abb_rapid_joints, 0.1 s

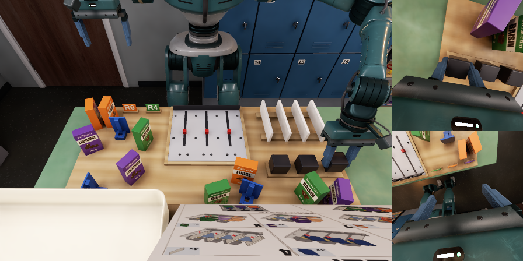R joints -11 118 25 133 -61 80 -131, 304 -284 1115, 0 0 -100, 0 -100 0, 110. L joints 83 50 -97 73 -98 63 -154, 591 352 913, 25 0 -97, 0 -100 0, 46. Torso joints 442. Base. Camera 929 -23 1447, -65 -1 -76, 0 100 -1
T_ROB_R: MoveAbsJ [-10.5,118.4,24.8,132.8,-61.1,80.0,-130.9], vmax, fine, tool0;
T_ROB_R: g_MoveTo 110.0;
T_ROB_L: MoveAbsJ [82.7,49.5,-97.4,73.1,-97.5,62.9,-153.8], vmax, fine, tool0;
T_ROB_L: g_MoveTo 45.6;
Set_torso [441.7];
Set_base [0.0,0.0,0.0];

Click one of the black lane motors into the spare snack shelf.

T_ROB_R: MoveAbsJ [-10.7,118.2,24.6,133.1,-61.5,79.7,-130.8], vmax, fine, tool0;
T_ROB_L: MoveAbsJ [86.7,50.0,-96.5,77.2,-97.3,67.8,-150.8], vmax, fine, tool0;
T_ROB_L: g_MoveTo 37.0;
Set_torso [444.2];
Set_base [-0.2,0.1,0.0];
